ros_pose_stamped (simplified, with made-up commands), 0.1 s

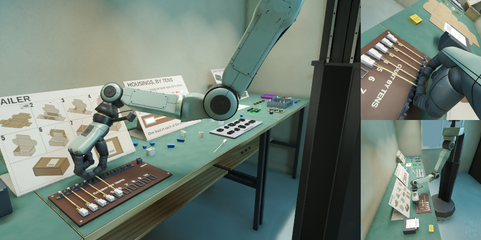R 648 -39 804, -5 1 -100, 73 68 -3, 0, tips 24 49 129, 27 63 130, 8 54 76, -13 52 68. Base. Camera 427 632 1157, -7 -96 -26, -100 8 -2
pose: {position: {x: 0.6478, y: -0.0393, z: 0.8037}, orientation: {x: -0.399, y: -0.917, z: 0.006, w: 0.027}}
gripper: {position: 0.0000}
thumb: {thumb_x: 0.0239, thumb_y: 0.0492, thumb_z: 0.1285}
index: {index_x: 0.0268, index_y: 0.0629, index_z: 0.1303}
middle: {middle_x: 0.0080, middle_y: 0.0537, middle_z: 0.0755}
ring: {ring_x: -0.0135, ring_y: 0.0520, ring_z: 0.0678}
base: {forward: 0.0000, left: 0.0000, turn_left: 0.000}

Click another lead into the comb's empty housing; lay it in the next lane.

pose: {position: {x: 0.6461, y: -0.0371, z: 0.8016}, orientation: {x: -0.395, y: -0.918, z: 0.006, w: 0.027}}
thumb: {thumb_x: 0.0261, thumb_y: 0.0604, thumb_z: 0.1214}
index: {index_x: 0.0273, index_y: 0.0529, index_z: 0.1242}
middle: {middle_x: 0.0079, middle_y: 0.0537, middle_z: 0.0755}
ring: {ring_x: -0.0134, ring_y: 0.0512, ring_z: 0.0685}
